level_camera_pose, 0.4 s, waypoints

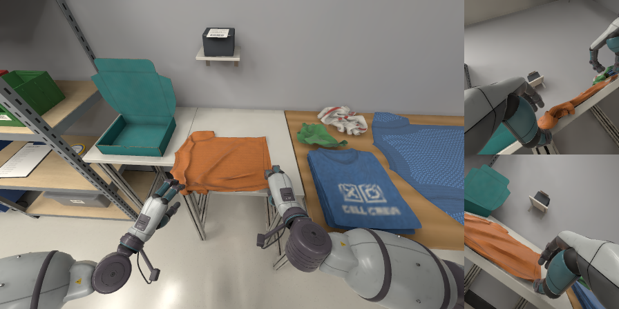R 136 533 330, -2 80 60, -4 -60 80, 34, tips 21 32 153, 30 86 154, 6 86 154. L -193 551 295, 31 54 78, -21 84 -50, 55, tips 21 -20 153, 30 -96 155, 6 -96 155. Base. Head 0 48. Camera 584, 0 74 67, 100 0 0
R534633333498580560496440580034t500500500i500500500m500500500 L452638324531554578479584450055t500500500i500500500m500500500 B500500500 E500500

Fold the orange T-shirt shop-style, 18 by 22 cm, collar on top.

R533636333500576565499435576034 L453640326531554578479584450055i500501500m500501500
